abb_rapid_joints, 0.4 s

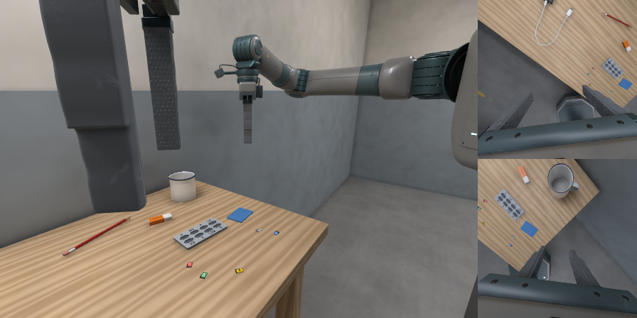R joints 87 59 -72 107 -87 105 -123, 563 -370 201, 0 -1 -100, -15 -99 1, 62. L joints 105 24 -88 69 -80 102 -134, 718 166 291, 0 0 -100, 0 -100 0, 128. Torso joints 660. Camera 666 352 338, -10 -96 -27, -99 10 -1
T_ROB_R: MoveAbsJ [87.3,58.7,-72.4,107.2,-87.1,105.2,-123.0], vmax, fine, tool0;
T_ROB_R: g_MoveTo 61.7;
T_ROB_L: MoveAbsJ [104.6,23.7,-88.3,68.8,-80.3,101.8,-133.7], vmax, fine, tool0;
T_ROB_L: g_MoveTo 128.0;
Set_torso [660.3];

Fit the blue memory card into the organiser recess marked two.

T_ROB_R: MoveAbsJ [85.8,50.9,-78.5,115.2,-88.9,98.5,-98.5], vmax, fine, tool0;
T_ROB_R: g_MoveTo 34.7;
T_ROB_L: MoveAbsJ [104.5,23.7,-88.3,68.9,-80.3,101.7,-133.6], vmax, fine, tool0;
